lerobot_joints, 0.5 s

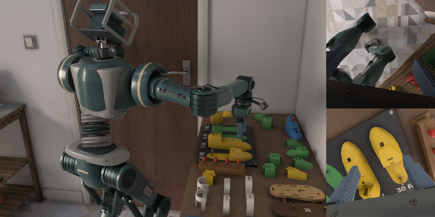R joints 83 119 -86 117 -87 86 -100, 217 -541 130, 1 1 -100, -99 -13 -1, 71. L joints 97 41 -77 142 106 -96 147, 250 121 202, 1 -1 -100, 70 -71 1, 110. Torso joints 343. Base. Camera -978 -927 716, 78 51 -36, 53 -85 -4
{"right_j1.pos": 83.2, "right_j2.pos": 119.2, "right_j3.pos": -86.2, "right_j4.pos": 116.5, "right_j5.pos": -87.5, "right_j6.pos": 86.2, "right_j7.pos": -100.3, "right_grip.pos": 65, "left_j1.pos": 96.6, "left_j2.pos": 40.6, "left_j3.pos": -77.3, "left_j4.pos": 141.8, "left_j5.pos": 106.2, "left_j6.pos": -96.1, "left_j7.pos": 147.4, "left_grip.pos": 100, "t1.pos": 343.1, "forward.pos": 0.0, "left.pos": 0.0, "turn_left.pos": 0.0}

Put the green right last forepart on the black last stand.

{"right_j1.pos": 82.5, "right_j2.pos": 112.7, "right_j3.pos": -85.2, "right_j4.pos": 105.9, "right_j5.pos": -87.5, "right_j6.pos": 86.6, "right_j7.pos": -87.4, "right_grip.pos": 65, "left_j1.pos": 96.4, "left_j2.pos": 40.7, "left_j3.pos": -77.5, "left_j4.pos": 141.9, "left_j5.pos": 105.8, "left_j6.pos": -96.0, "left_j7.pos": 147.5, "left_grip.pos": 100, "t1.pos": 344.6, "forward.pos": 0.2, "left.pos": -0.1, "turn_left.pos": 0.0}
